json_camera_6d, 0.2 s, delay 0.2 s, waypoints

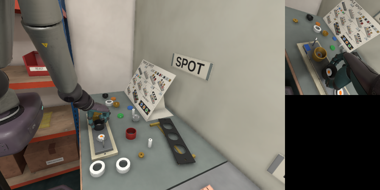R -213 134 645, -7 90 43, 60 -30 74, 51, tips 15 13 124, 24 79 125, 6 79 125, -10 40 66, -21 40 59. Base. Camera 472, 7 -90 -43
{"arm": {"position": [-0.213, 0.134, 0.645], "rotation": [-0.798, -0.311, 0.517, 0.599, -0.304, 0.741], "gripper": 0.051, "thumb": [0.015, 0.013, 0.124], "index": [0.024, 0.079, 0.125], "middle": [0.006, 0.079, 0.125], "ring": [-0.010, 0.040, 0.066], "little": [-0.021, 0.040, 0.059]}, "base": [0.000, 0.000, 0.000]}

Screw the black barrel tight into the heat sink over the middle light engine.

{"arm": {"position": [-0.213, 0.134, 0.645], "rotation": [-0.623, -0.377, 0.685, 0.778, -0.217, 0.589], "gripper": 0.048, "thumb": [0.015, 0.012, 0.124], "index": [0.024, 0.074, 0.125], "middle": [0.006, 0.074, 0.125], "ring": [-0.010, 0.040, 0.065], "little": [-0.021, 0.040, 0.059]}, "base": [0.001, 0.000, 0.000]}
